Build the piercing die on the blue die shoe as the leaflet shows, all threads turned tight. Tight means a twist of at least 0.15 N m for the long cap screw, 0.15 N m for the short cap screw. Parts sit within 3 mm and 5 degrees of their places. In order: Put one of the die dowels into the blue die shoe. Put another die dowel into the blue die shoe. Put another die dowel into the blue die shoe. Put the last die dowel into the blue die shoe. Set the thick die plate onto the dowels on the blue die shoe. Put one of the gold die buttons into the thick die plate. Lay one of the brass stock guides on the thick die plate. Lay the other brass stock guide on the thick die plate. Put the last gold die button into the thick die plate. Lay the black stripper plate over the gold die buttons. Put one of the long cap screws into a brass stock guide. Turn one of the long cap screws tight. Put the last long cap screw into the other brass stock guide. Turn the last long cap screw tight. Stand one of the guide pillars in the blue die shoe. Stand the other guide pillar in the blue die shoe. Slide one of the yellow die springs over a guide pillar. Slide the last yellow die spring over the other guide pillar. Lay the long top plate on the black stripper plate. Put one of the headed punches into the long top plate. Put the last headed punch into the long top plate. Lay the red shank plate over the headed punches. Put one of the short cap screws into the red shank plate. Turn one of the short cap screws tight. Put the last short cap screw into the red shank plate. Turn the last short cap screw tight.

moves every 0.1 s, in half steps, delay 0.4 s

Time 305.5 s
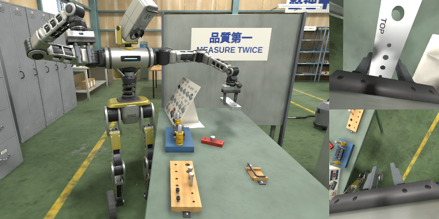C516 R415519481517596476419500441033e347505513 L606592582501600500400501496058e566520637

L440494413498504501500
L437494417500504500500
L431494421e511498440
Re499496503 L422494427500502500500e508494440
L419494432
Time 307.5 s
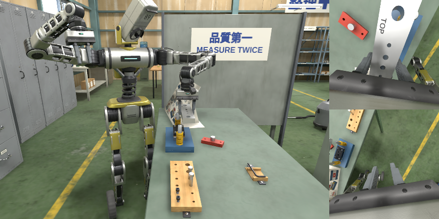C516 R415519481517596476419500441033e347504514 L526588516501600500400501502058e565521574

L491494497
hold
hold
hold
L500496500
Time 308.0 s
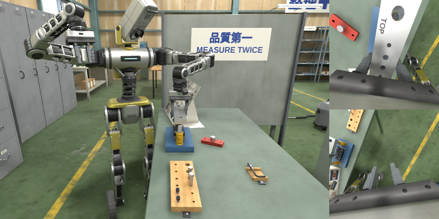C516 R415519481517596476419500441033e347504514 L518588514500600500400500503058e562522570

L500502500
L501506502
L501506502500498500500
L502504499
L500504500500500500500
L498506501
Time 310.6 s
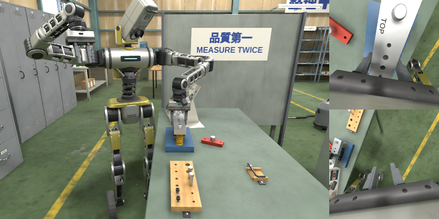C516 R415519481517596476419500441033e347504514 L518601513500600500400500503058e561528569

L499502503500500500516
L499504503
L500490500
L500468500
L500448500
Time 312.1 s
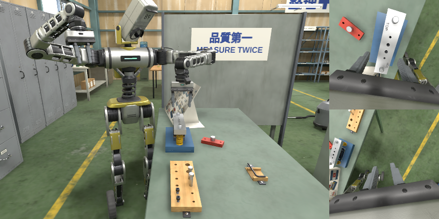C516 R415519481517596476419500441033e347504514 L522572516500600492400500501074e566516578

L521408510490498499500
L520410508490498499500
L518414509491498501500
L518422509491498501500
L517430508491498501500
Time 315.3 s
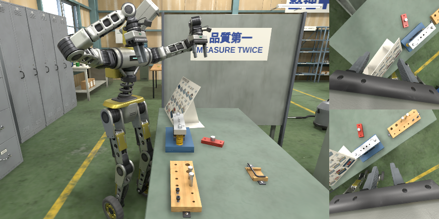C516 R481519495527596490465500406033e408504484 L557519595517596476419500442074e544500674

R496502498 L500500496 B499500502
B500500491
B501500482
B500500474
L500500498 B500500465
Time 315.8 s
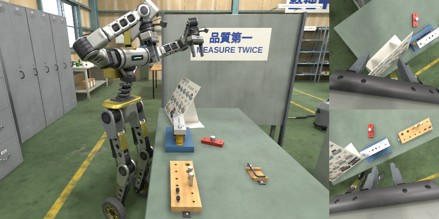C516 R491519501528596493476500403033e417504482 L556519609519596478425500434074e537500684

B500500457
R498500498 B500500450
L500500498 B500500443
B500500437
B500500431
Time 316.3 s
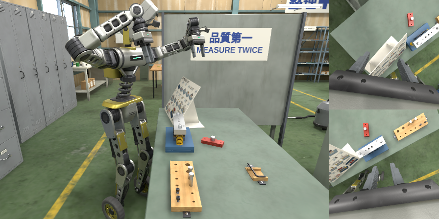C516 R480519496528596490466500406033e403504485 L556519596517596476419500442074e545500671

B500500427
R498500500 B500500424
B500500422
B500500420
B500500420
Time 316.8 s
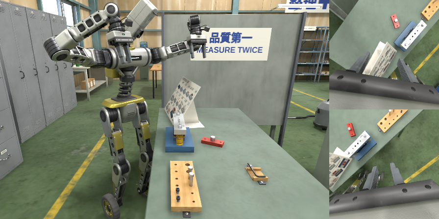C516 R451519488525596484445500416033e373504497 L549519568511596473407500463074e557500642

B500500420
B500500422
B500500425
B500500429
B500500434
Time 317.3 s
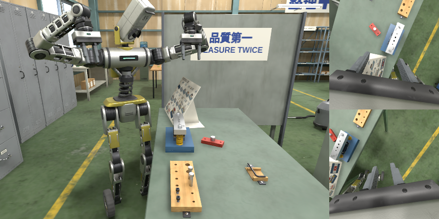C516 R414519488519596477422500437033e342504521 L531519535502596471400500492074e561500603

B500500440
B500500446
B500500453
R501500498 B500500460
L502500501 B500500469
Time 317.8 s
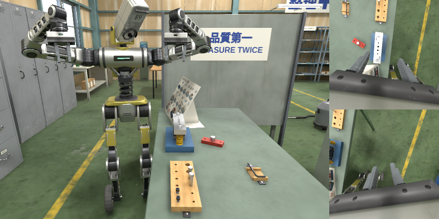C516 R382519498512596473408500460033e322504548 L507519511494596472402500520074e555500570

R503500500 B500500478
B500500486
R503500499 L502500501 B501500494
B509500499
B522500501
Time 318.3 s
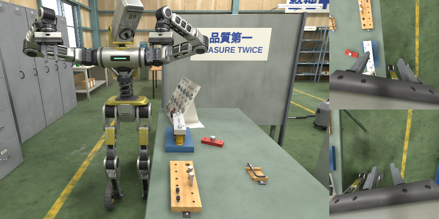C516 R365519508507596471403500475033e314504564 L491519501490596473406500535074e548500553

B536500500
B548500499
L501502496 B556500499
B559500499
B558500499
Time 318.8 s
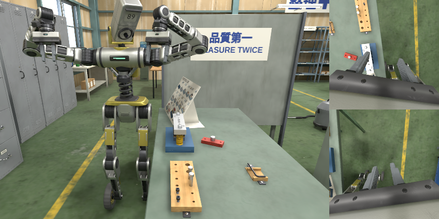C516 R364519503507595471403500477033e313504557 L490519495489596473407500536074e547500544

B552500499
B543500500
B531500500
B518500500
B505500501
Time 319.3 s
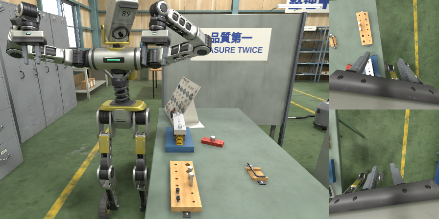C516 R361519472507596471403500477033e311504526 L487519463489596473407500537074e545500512

B499500506
B499500513
B501500520
B502500527
R501500498 B502500534
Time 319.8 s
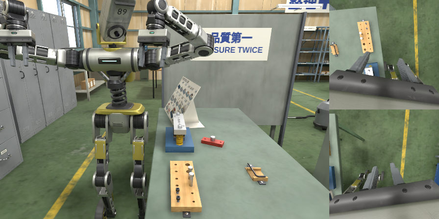C516 R360519460507596472403500477033e311504516 L486519451489596473407500536074e545500504

B503500541
L502500501 B503500547
R501500498 B503500553
L501500501 B503500558
B503500563
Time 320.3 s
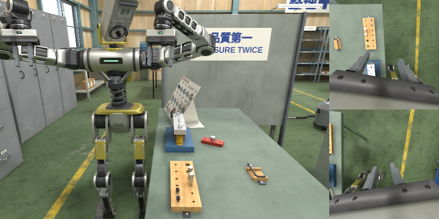C516 R371519453510596472406500467033e317504502 L497519457492596472404500527074e550500517

B503500567
R502500499 B503500571
B504500575
L501500502500498500500 B504501578
B504501579
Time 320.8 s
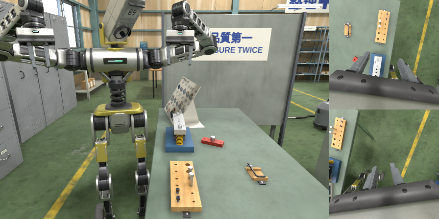C516 R399519440516596475416500445033e333504476 L521519475499596471400500502074e557500544

B504500581
B504500582
B504500583
B504500582
B504500581
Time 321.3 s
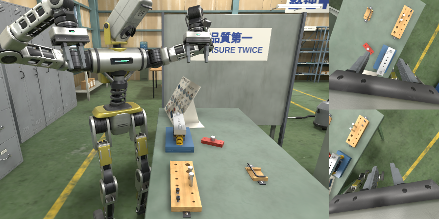C516 R433519434522596481434500425033e363504449 L540519500507596472403500475074e557500580

B504501580
B504501578
B503500575
B503500571
B503500567
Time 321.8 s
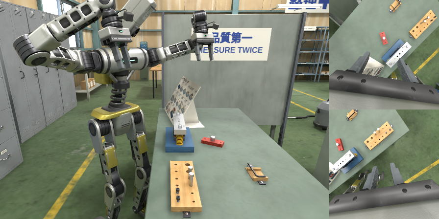C516 R472519439527596489461500408033e401504431 L554519535516596475416500446074e545500616

B503500562
R500500500 B503500558
R498500500 L500500498 B503500553
B503500547
B502500540
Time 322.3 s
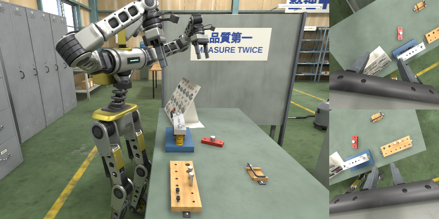C516 R504519453529596496488500401033e437504426 L556519568522596480434500425074e526500643

B501500533
R498500499 B501500527
B501500520
L501500498 B501500513
R499500497 L501500498500502500500
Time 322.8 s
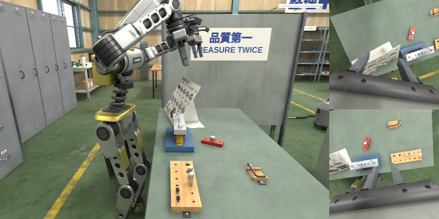C516 R523519467529596502506500400033e460504428 L553519589525596485449500414074e511500656

hold
hold
hold
L500500500
hold
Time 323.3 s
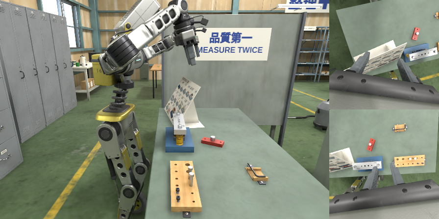C516 R527519471529596503511500401033e465504428 L551519595526596486453500412074e507500659

hold
E496500
E478501
E450503
E416506
E387508
E365510
E355510
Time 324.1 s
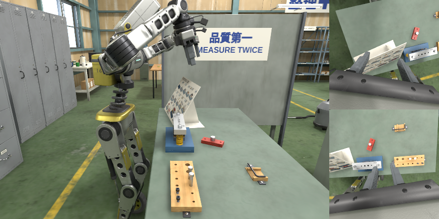C516 R527519471529596503511500401033e465504428 L551519595526596486453500412074e507500659

E355510
E367509
E390508
E421506
hold
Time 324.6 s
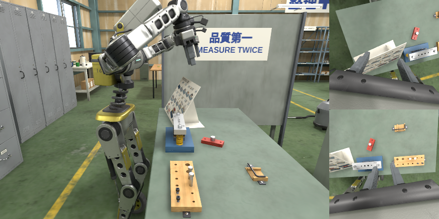C516 R527519471529596503511500401033e465504428 L551519595526596486453500412074e507500659

hold
hold
hold
hold
hold
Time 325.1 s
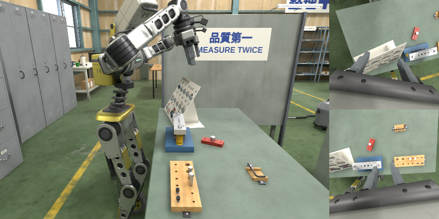C516 R527519471529596503511500401033e465504428 L551519595526596486453500412074e507500659

hold
R499520490500490503500
R497540479498480504500
R496556469498474504500
R496564463500470506500
R494568462498466507500
R496570460497464506500
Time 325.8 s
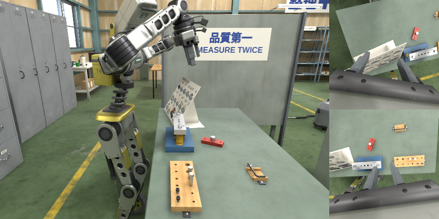C516 R527522470528596505516500401033e463507427 L551519595526596486453500412074e507500659

R496572460497466506500
R495572459495466507500
R495570459495466507500
R496570460495464507500
R496572460494464505500
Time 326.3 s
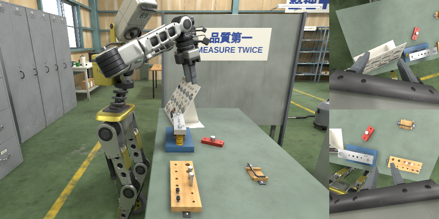C516 R526540459520597510546500411033e454515424 L551519595526596486453500412074e507500659

R495570459496466504500
R495570459496466504500
R495570459493466504500
R496570457493464504500
R496570457494464503500
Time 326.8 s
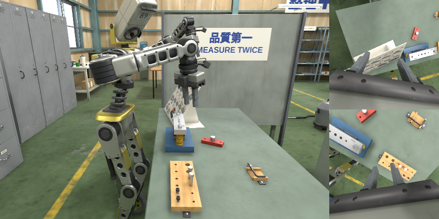C516 R524560448510599511572500431033e450520423 L551519595526596486453500412074e507500659

R497570459493466501500e503506500
R497570459491466502500
R497568459493466501500
R496568460493466501500
R497560462493470501500
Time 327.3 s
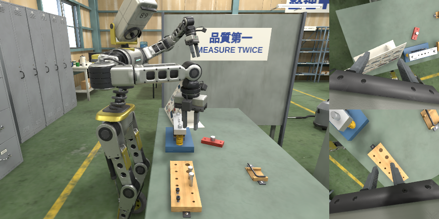C516 R523580437503600508591500458033e450524423 L551519595526596486453500412074e507500659

R498552469494474500500
R498540474494480500500
R499530482497486500500
R499516490499492501500
hold
